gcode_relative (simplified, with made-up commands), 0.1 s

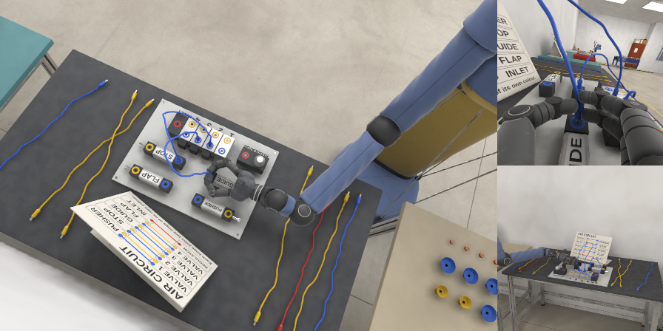R 763 -711 86, 15 -97 -18, -98 -17 10, 1, tips 0 -14 158, 15 6 161, -15 12 159. Base. Camera 1056 -482 1251, -32 -10 -94, -56 82 10

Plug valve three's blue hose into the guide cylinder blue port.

G91 G1 X-0.4 Y1.1 Z-3.0 A0.0 B0.0 C0.0 S0.0
